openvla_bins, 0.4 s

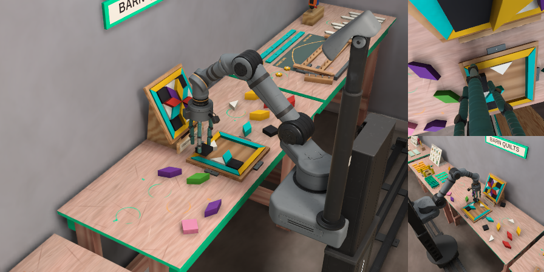R -15 34 2290, -1 83 55, 8 -55 83, 62. Base. Camera 1377, 0 -83 -55

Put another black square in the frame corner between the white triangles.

138 131 141 127 121 125 112 128 128 128
